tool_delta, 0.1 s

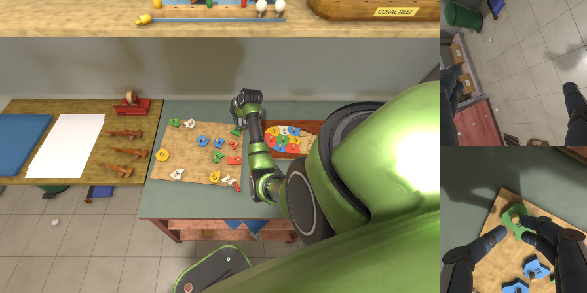R 87 760 650, 0 100 0, 45 0 -89, 17, tips 0 -17 145, 12 18 146, -12 17 146. L -529 817 -217, -43 80 43, 68 60 -42, 126, tips 0 75 145, 12 -74 147, -12 -74 147. Base. Head -32 56. Camera 819, 0 83 56, 100 0 0

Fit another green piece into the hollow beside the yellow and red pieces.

R501500516500500500492t500503500i500495500m500495500 L500500500 B500500500
